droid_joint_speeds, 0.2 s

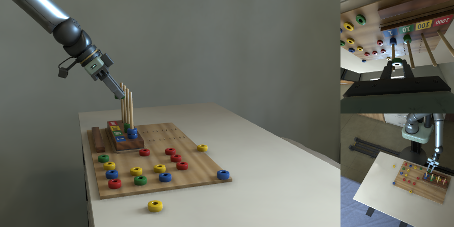R joints -79 38 -39 106 -22 24 78, 497 359 172, 59 -10 -80, 16 99 -1, 28. Torso joints 517. Base. Camera 352 -701 371, 26 93 -24, 96 -27 -2

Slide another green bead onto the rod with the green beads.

[0.34, -0.09, 0.35, -0.43, -0.01, 0.11, -0.55, 1.00, 0.000, 0.000, 0.000, 0.00]
